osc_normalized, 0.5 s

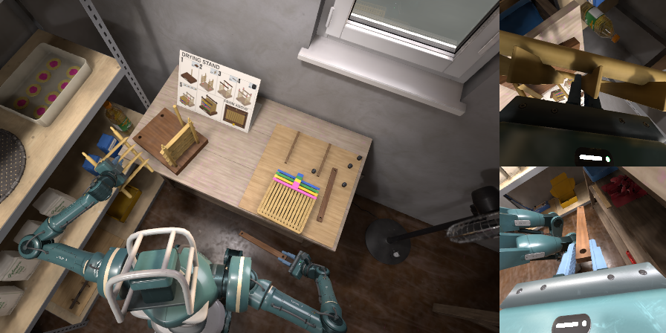R 176 -393 433, 34 76 -56, 87 -48 -12, 26. L 488 352 709, 81 13 -57, 43 53 73, 7. Base. Camera 77 -244 1850, 35 3 -93, 9 -100 0

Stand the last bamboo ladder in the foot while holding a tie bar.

[0.000, 0.000, 0.000, 0.000, 0.000, 0.000, 1.00, 0.631, -0.137, 0.167, 0.368, -0.400, -0.225, 1.00, 0.000, 0.000, 0.000]
